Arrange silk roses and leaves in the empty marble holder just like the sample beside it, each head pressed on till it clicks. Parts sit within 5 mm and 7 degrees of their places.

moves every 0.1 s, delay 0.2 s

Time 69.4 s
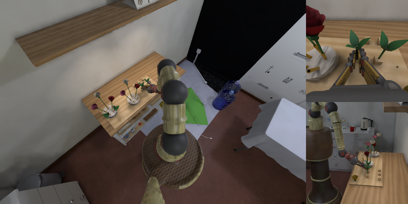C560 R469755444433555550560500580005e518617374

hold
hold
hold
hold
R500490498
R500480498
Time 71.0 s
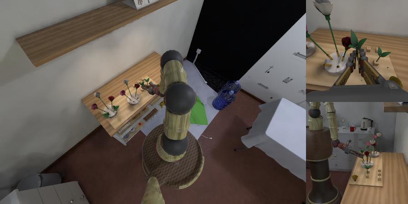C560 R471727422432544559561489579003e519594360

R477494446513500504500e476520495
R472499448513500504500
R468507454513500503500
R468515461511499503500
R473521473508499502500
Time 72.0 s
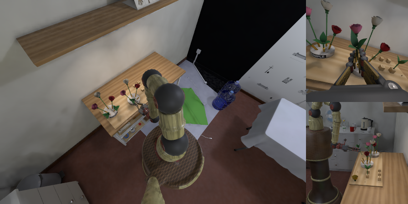C560 R451734388429517568562470572003e496619355

R500501501
hold
hold
hold
hold
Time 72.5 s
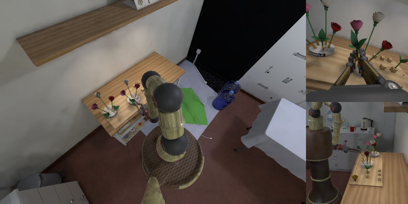C560 R451736389429518568562470572003e496621356

hold
R501498499
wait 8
R501500500
R502502500
R503504500
R503504500
R502504501
R501503502
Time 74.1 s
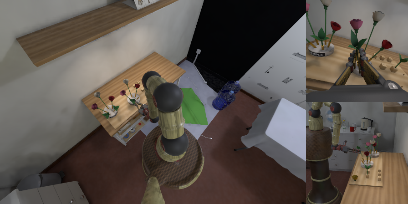C560 R452737389429518568562470572003e497622356

R500503502
R500504501
R500505501
R500504502
R500503503
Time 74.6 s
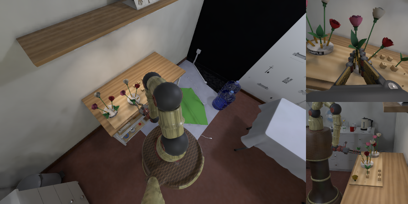C560 R452740390429518568562470572003e497625357

R500503502
R500504501501500500500
R500504501
R499504502501500500500
R499504502501500499500
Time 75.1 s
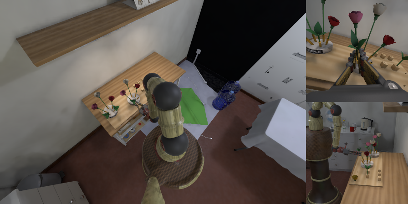C560 R451743392429517568562469572003e497628358

R500504501
R500504501501500500500
R500504502
R500504502502500500500
R500504502
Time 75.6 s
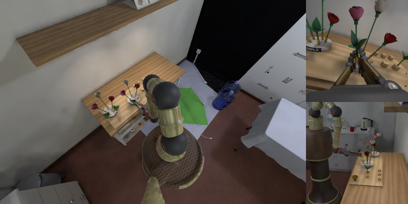C560 R451746393429516568562468572003e497631358

R499504501
R499504502501500500500
R500504502
R500504502
hold
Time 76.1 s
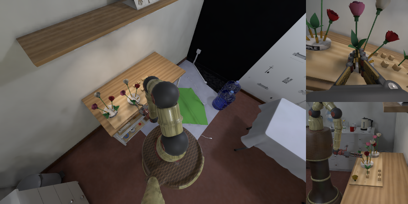C560 R451748394429515569562467571003e497635359

hold
hold
R501499499500500499512
hold
hold
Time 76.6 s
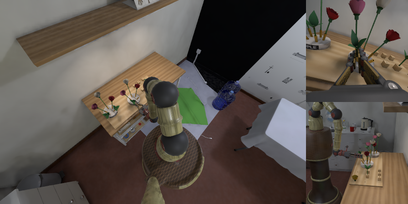C560 R450749395429514568561466571003e497636359

hold
hold
hold
hold
hold
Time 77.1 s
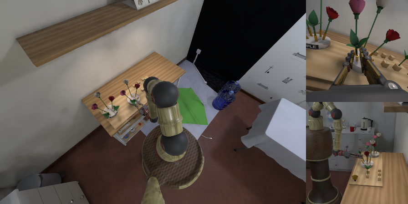C560 R451749395429515568561466571018e497635359

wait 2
R503498496
R509497490
R519495483
R528492477
R535491482498501500500
